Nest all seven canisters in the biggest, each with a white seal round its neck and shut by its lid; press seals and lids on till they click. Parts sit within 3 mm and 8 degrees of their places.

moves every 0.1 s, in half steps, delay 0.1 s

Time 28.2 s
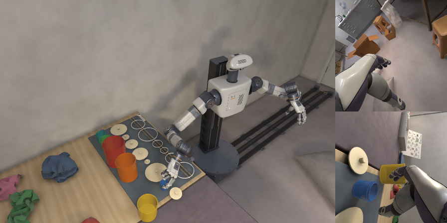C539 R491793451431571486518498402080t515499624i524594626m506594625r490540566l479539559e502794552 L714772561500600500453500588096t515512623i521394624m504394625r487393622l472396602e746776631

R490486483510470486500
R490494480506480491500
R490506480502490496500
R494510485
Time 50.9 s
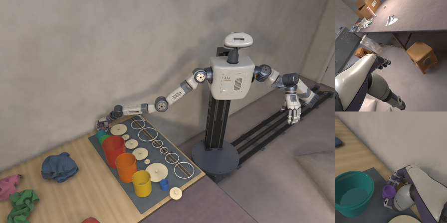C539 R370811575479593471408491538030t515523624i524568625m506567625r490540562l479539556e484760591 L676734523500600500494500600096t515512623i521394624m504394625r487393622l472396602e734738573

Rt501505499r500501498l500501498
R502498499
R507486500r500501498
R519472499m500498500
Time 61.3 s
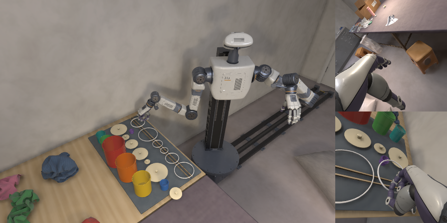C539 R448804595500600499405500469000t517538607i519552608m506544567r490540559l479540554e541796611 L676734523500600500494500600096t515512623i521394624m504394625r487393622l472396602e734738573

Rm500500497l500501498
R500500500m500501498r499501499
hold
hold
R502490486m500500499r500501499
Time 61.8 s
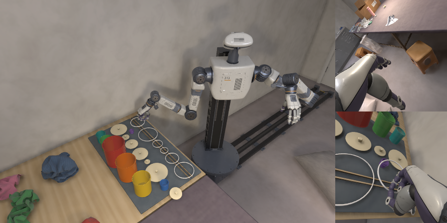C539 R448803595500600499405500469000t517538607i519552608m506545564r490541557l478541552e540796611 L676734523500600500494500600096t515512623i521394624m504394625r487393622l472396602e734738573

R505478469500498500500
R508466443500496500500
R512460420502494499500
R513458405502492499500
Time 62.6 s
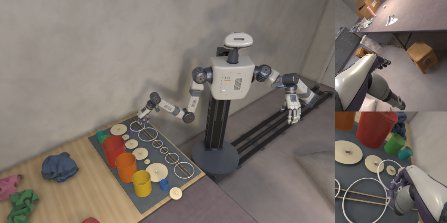C539 R452789566500600500408500460000t517538607i519552608m506545563r490542557l478541552e531793595 L676734523500600500494500600096t515512623i521394624m504394625r487393622l472396602e734738573

R515468393500486500500
R516468392500486500500
R515470391499486498500
R515474393499484498500
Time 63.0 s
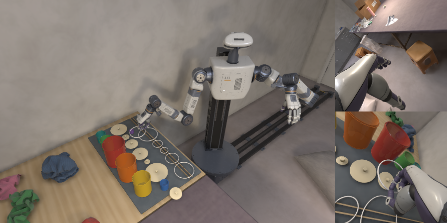C539 R455783544501600500412501452000t517538607i519552608m506545563r490542557l478541552e526789584 L676734523500600500494500600096t515512623i521394624m504394625r487393622l472396602e734738573

R515476391500484500500
R515478391500484500500
R515480391499484498500
R517482390499484498500
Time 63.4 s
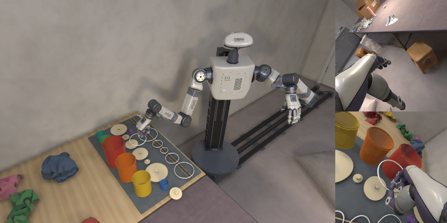C539 R458778522502600501418502442000t517538607i519552608m506545563r490542557l478541552e523783572 L676734523500600500494500600096t515512623i521394624m504394625r487393622l472396602e734738573

R517484390500486500500
R517488390500486500500
R517492390499486498500
R515496391499486498500
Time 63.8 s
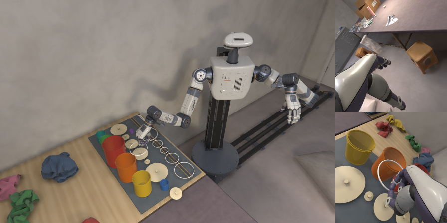C539 R461775499502600502425503434000t517538607i519552608m506545563r490542557l478541552e521775560 L676734523500600500494500600096t515512623i521394624m504394625r487393622l472396602e734738573

R516502388498488501500
R516508388498488501500
R516516392497490500500
R514526403499492498500
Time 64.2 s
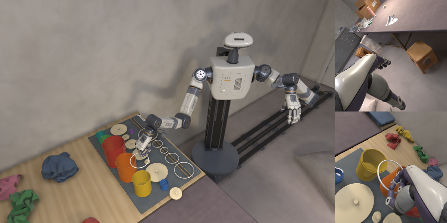C539 R464775477503600502431503428000t517538607i519552608m506545563r490542557l478541552e521765550 L676734523500600500494500600096t515512623i521394624m504394625r487393622l472396602e734738573

R512534417500494500500
R508536445498496501500
R503534470
R501524492
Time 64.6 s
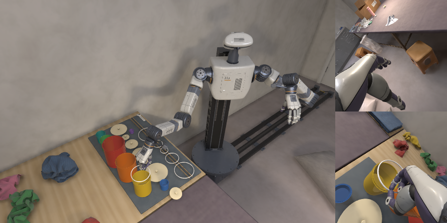C539 R466781462503600503434504425000t517538607i519552608m506545563r490542557l478541552e521759545 L676734523500600500494500600096t515512623i521394624m504394625r487393622l472396602e734738573

hold
R500502500
hold
hold
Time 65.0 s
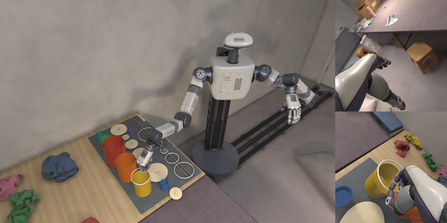C539 R466784461502600502434503425000t517538607i519552608m506545563r490542557l478541552e521760546 L676734523500600500494500600096t515512623i521394624m504394625r487393622l472396602e734738573

R500506500
R499512498497500500500
R499516498
R500514500
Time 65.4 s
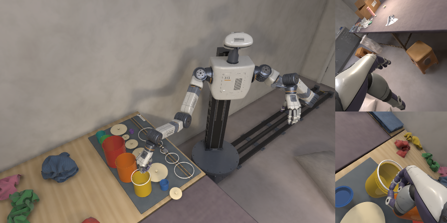C539 R466786461503600501434502425000t517538607i519552608m506545563r490542557l478541552e521761546 L676734523500600500494500600096t515512623i521394624m504394625r487393622l472396602e734738573

R503510500
R504504502
R501502502
hold
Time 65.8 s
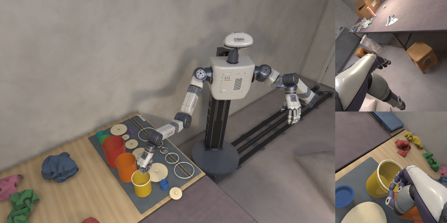C539 R466787461503600500434502425000t517538607i519552608m506545563r490542557l478541552e522762547 L676734523500600500494500600096t515512623i521394624m504394625r487393622l472396602e734738573

hold
hold
Rt501504498i501496498
Rt500501499i500499499
Rt500499500i500501500
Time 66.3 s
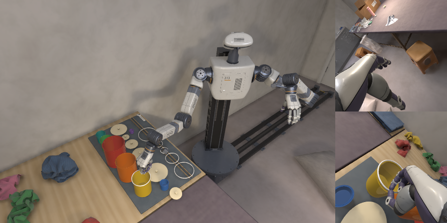C539 R466787461503600501434502425000t517538607i519552608m506545563r490542557l478541552e522762547 L676734523500600500494500600096t515512623i521394624m504394625r487393622l472396602e734738573

Rt500497500i499503500
Rt500494501i499507500m500500501r500500501
Rt500495500i499509500m500499505r500499504l501498503
Ri499507500m500499504r500499503l501497503
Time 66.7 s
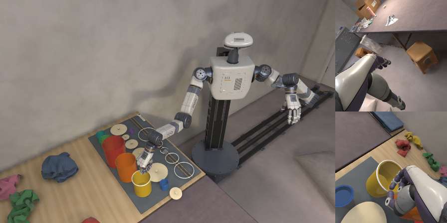C539 R466787461503600501434502425002t517534607i518557608m506545564r490542557l478541552e522762547 L676734523500600500494500600096t515512623i521394624m504394625r487393622l472396602e734738573

Rm500500506r500497504l500499505
Rm500500506r500499505
Rm500500502l500500502
Rm500500502r500501503l500500502
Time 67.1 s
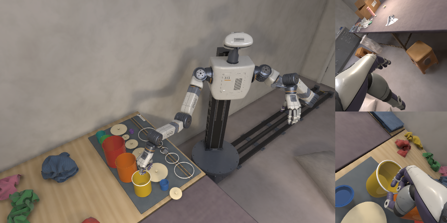C539 R466787461503600501434502425006t517532607i518562608m506544571r490540563l478539557e522762547 L676734523500600500494500600096t515512623i521394624m504394625r487393622l472396602e734738573

Rm500500502
Rr500500501l501500502
Rm500500502r500500501
R502492503
R506478508
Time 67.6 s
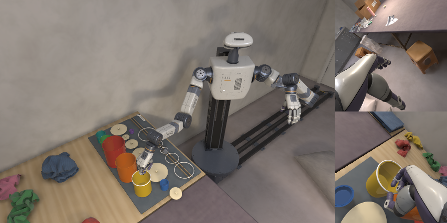C539 R466787461503600501434502425006t517532607i518562608m506543574r490540566l479539560e522762547 L676734523500600500494500600096t515512623i521394624m504394625r487393622l472396602e734738573

R519476526
R538490554498498501500
R556510575498496501500
R562522586500494500500
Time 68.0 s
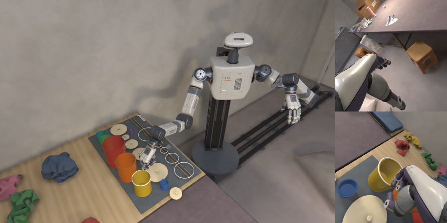C539 R473785470502600500435501424006t517532607i518562608m506543574r490540566l479539560e527771553 L676734523500600500494500600096t515512623i521394624m504394625r487393622l472396602e734738573

R564530589500492500500
R561536589501492502500e532568583
R563540588501492502500e516564597
R561540585503490500500e496554608
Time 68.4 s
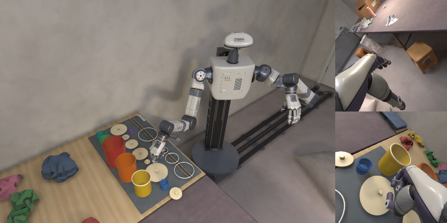C539 R486791488500600499439500421006t517532607i518562608m506543574r490540566l479539560e533785570 L676734523500600500494500600096t515512623i521394624m504394625r487393622l472396602e734738573

R562544586502490499500e488546617
R561544585500490500500e493538618
R561548585500492500500e496530621
R558550581500492500500e494518622
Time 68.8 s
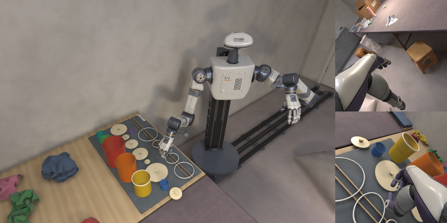C539 R498800505499600499444499417006t517532607i518562608m506543574r490540566l479539560e533794594 L676734523500600500494500600096t515512623i521394624m504394625r487393622l472396602e734738573

R554554575500494500500e485508619
R545558563502494499500e489500604
R531554544e483494579
R516548523e485492550
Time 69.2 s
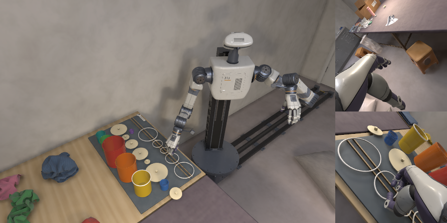C539 R508811518500600500447500415006t517532607i518562608m506543574r490540566l479539560e530794615 L676734523500600500494500600096t515512623i521394624m504394625r487393622l472396602e734738573

R505532507e490494524
Re497498507
R499504498
hold
